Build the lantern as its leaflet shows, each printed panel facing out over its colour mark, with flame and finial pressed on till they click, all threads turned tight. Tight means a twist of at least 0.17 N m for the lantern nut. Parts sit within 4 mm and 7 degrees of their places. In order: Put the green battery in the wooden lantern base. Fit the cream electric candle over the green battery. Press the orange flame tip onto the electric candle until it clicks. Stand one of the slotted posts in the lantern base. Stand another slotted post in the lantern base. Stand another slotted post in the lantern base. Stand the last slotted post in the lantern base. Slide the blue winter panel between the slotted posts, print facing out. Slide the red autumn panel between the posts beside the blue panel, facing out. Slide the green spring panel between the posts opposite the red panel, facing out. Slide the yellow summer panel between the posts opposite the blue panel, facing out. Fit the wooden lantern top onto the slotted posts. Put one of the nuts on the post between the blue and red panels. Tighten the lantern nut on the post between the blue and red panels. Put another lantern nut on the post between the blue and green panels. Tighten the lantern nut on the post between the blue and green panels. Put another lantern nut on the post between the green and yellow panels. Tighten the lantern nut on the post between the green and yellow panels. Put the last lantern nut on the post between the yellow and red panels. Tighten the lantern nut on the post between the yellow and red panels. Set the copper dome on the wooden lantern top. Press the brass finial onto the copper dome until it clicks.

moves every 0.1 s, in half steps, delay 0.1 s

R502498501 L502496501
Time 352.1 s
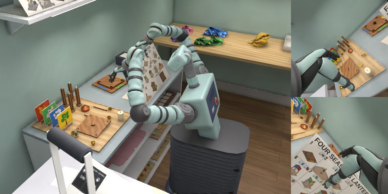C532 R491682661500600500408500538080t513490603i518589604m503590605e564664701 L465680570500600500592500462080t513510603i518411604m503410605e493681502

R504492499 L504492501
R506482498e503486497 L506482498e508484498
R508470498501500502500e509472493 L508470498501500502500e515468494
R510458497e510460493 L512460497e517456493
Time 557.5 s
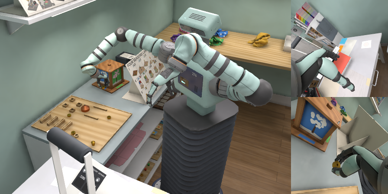C532 R430725636500600499580500561017t512523604i520553605m505554605e466641647 L511627451500600500584500555080t513510603i518411604m503410605e594619448

R486472538501434498500e524484531
R488472539500434500500e526488535
R489474538502434501500e533488541
R491476539502434501500e540496549
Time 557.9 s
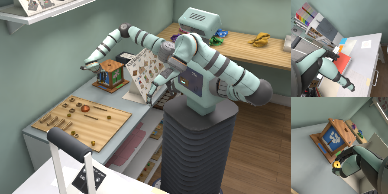C532 R426720644501600499540500592017t512523604i520552605m506554605e471637654 L511627452500600500584500555080t513510603i518411604m503410605e594619448

R489476541500434500500e544496550
R488476545500434500500
R488476545502434501500
R488476548500434503500
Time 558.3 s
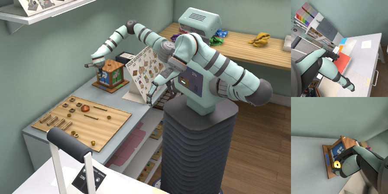C532 R423715654501600500490500599017t512523604i520552605m506554605e481636665 L511627452500600500584500555080t513510603i518411604m503410605e594619448

R487476552499436502500
R488476555500436500500
R486476556499434502500e566514540
R485474561499434502500e564516536
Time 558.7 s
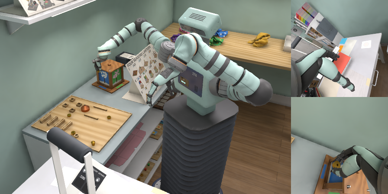C532 R420711665501600501443500582017t512523604i520552605m506554605e495637676 L511627452500600500584500555080t513510603i518411604m503410605e594619448

R484474565499434502500e553516527
R482474568497436500500e540512518
R483476567499440502500
R487488552500456503500
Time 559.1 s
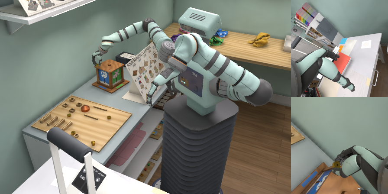C532 R416706679501600500410501544017t512523604i520552605m506554605e507640682 L511627452500600500584500555080t513510603i518411604m503410605e594619448

R492502535499474502500e494500498
R496502515499488502500e493496496
Re498496499
hold
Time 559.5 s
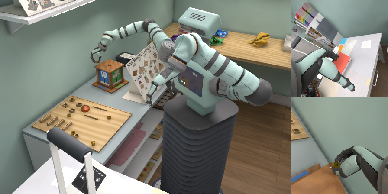C532 R413706687501600500402501522017t512523604i520552605m506554605e507640682 L511627452500600500584500555080t513510603i518411604m503410605e594619448

hold
R504496501
hold
R503500500
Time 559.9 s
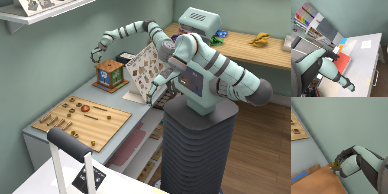C532 R414706687500600500402500522017t512523604i520552605m506554605e507640682 L511627452500600500584500555080t513510603i518411604m503410605e594619448

R503506500
R504508498e493494496
R504510498e491492495
R503508500e491494495
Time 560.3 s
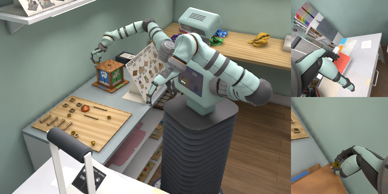C532 R414708687500600500402500522017t512523604i520552605m506554605e506640682 L511627452500600500584500555080t513510603i518411604m503410605e594619448

R503504500
R503502500
R503502500
R503500500
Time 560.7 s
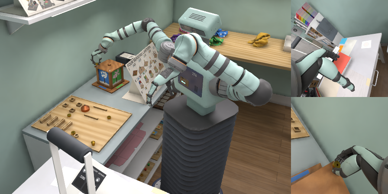C532 R414710687500600500402500522017t512523604i520552605m506554605e505639681 L511627452500600500584500555080t513510603i518411604m503410605e594619448

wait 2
R504496498
hold
R503498500t501514497m500492497
R503500500
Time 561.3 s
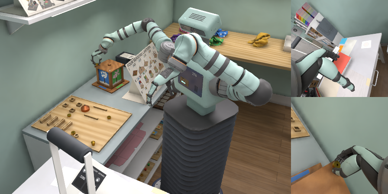C532 R414711687500600500402500522017t512523604i520552605m506554605e505639681 L511627452500600500584500555080t513510603i518411604m503410605e594619448

R503500500
hold
R504500498500520500500
R504500498500556500500
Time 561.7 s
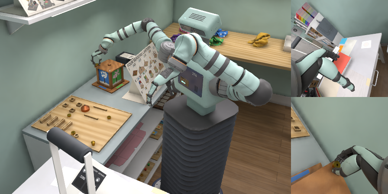C532 R414711687500600500403500524017t512523604i520552605m506554605e505639681 L511627452500600500584500555080t513510603i518411604m503410605e594619448

R501498498500584500500
R500498500500596500500
R501500498503600500500t503515496m499492497
R501500498503602500500
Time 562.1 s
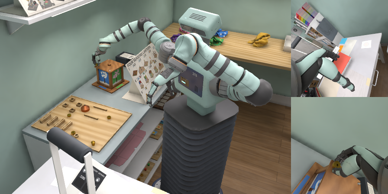C532 R414711687500600499435501576017t511523604i520552605m506554605e499637678 L511627451500600500584500555080t513510603i518411604m503410605e594619448

R503498500503602500500
R503500500501602498500
R501500498500602500500e419516434
R501498498501602498500
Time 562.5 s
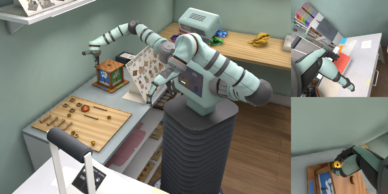C532 R414711687500600499507501600017t512523604i520552605m506554605e484638669 L511627452500600500584500555080t513510603i518411604m503410605e594619448

R501498498503586500500t502509498i499497499m500495498
R503500497501546498500t500502500i500499500m500499500
R503498497500514500500t500499500i500501500m500501500
Rt500499500i500502500m500502500
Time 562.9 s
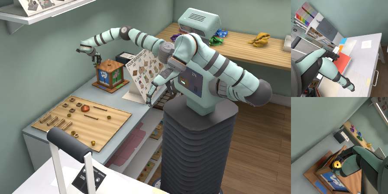C532 R414711687500600500553500585018t512522605i521553605m506554605e472643657 L511627451500600500584500555080t513510603i518411604m503410605e594619448

Rt500498500i500502500m500502500
Rt500498500i500503500m500502500
Rt501493500i500508500m500507500
Rt501494500
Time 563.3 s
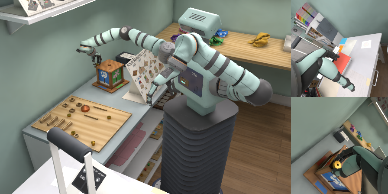C532 R414712687500600500553500585023t511520605i521556605m506557605e471643657 L511627452500600500584500555080t513510603i518411604m503410605e594619448

Rt501496500
Ri499503500
hold
hold
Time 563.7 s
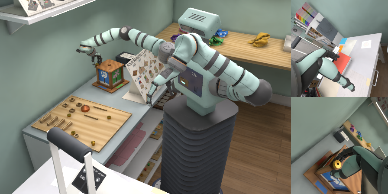C532 R414712687500600500553500585034t512515605i520563605m506563605e471643657 L511627452500600500584500555080t513510603i518411604m503410605e594619448

hold
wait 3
R506496500
hold
hold
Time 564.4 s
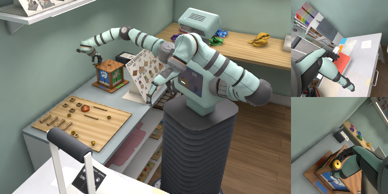C532 R414712687500600500553500585035t512515605i520563605m506563605e471643657 L511627452500600500584500555080t513510603i518411604m503410605e594619448

R503496500500458500500
R503496500500416500500
R506494500500402500500
R506494500499400502500
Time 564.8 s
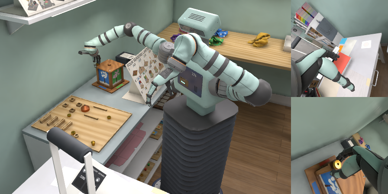C532 R414712687501600500515500599035t512515605i520563605m506563605e478639663 L511627452500600500584500555080t513510603i518411604m503410605e594619448

R503496500499398502500
R503498500499398502500
R501496498497400500500
R503496500497400500500
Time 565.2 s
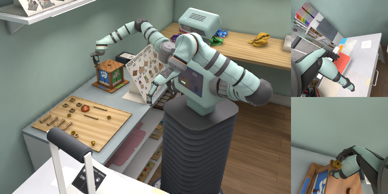C532 R414712687501600500442500582035t512515605i520563605m506563605e494637675 L511627452500600500584500555080t513510603i518411604m503410605e594619448

R504496501499400502500e549506526
R504496501499408502500t500504500i500498500m500498500
R503494503499442502500t500506500i500496500m500495500
R502494504500478503500t500506500i500496500
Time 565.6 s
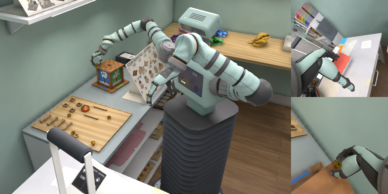C532 R414712686501600501405501531034t512516605i520563605m506563605e504637680 L511627452500600500584500555080t513510603i518411604m503410605e594619448

R502496501499496502500t500505500i500496500m500495500
Rt500505500i500496500m500495500
Rt500505500i500496500m500495500
Rt500505500i500496500m500497500
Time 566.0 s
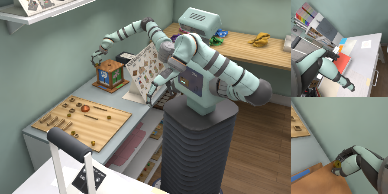C532 R414712687500600500402500521021t513523605i520557605m506556605e504638681 L511627452500600500584500555080t513510603i518411604m503410605e594619448

R503496500t500499499i500496500m500500499
Rt500502499i500499500m500498499
Rt501508498i500499500m499496499
Rt501514497i500497499m499494499
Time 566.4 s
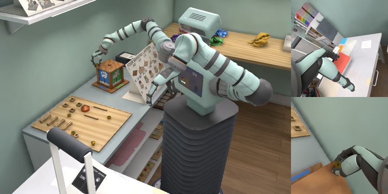C532 R414712687500600500402500522020t513523605i520555605m506556605e504638681 L511627452500600500584500555080t513510603i518411604m503410605e594619448

Rm499494498
R503496500500504500500i499496499m500493498
R504496498500534500500m500493497
R504496498500570500500
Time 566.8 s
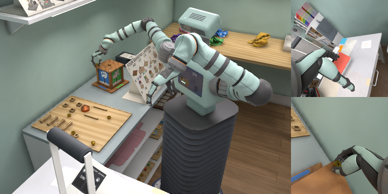C532 R414712687500600500403500523017t513525605i520555605m505556606e504638681 L511627452500600500584500555080t513510603i518411604m503410605e594619448

R502496501500592500500i499495498m500492497
R498496499502600501500t501513496i499494498
R500496497503602500500t501515495m500491497
R501496498503602500500t502515495
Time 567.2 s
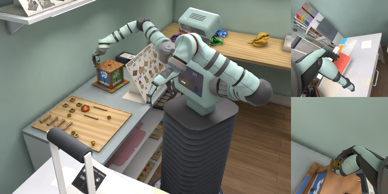C532 R414712687500600499442501581017t512525605i519554605m506556605e497636677 L511627452500600500584500555080t513510603i518411604m503410605e594619448

R503496500503602500500
R503494500503602500500
R501494498500602500500e422522434
R503496497500600500500t502513496m499492497
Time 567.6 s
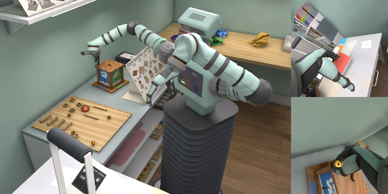C532 R414712687500600500515500599017t512526604i520554605m506556606e482639668 L511627452500600500584500555080t513510603i518411604m503410605e594619448

R501494496503570500500t501506499i500498500m499496499
R503494497501530498500t500499500i500501500m500501500
R504494498t500499500i500501500
Rt500499500i500502500m501502500
